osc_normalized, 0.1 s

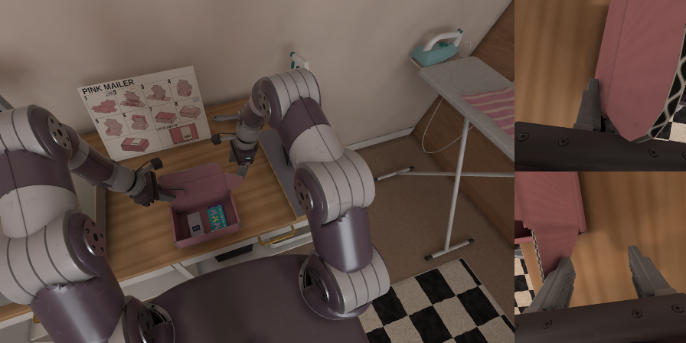R 518 -83 966, -3 27 -96, 100 7 -1, 67. L 471 148 962, 4 -48 -88, -100 -8 0, 8. Base. Camera 42 -19 1677, 52 -15 -84, -27 -96 1

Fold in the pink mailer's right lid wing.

[-0.045, 0.066, -0.004, 0.075, 0.000, -0.002, -0.44, 0.000, 0.000, 0.000, 0.000, 0.000, 0.000, 1.00, 0.000, 0.000, 0.000]
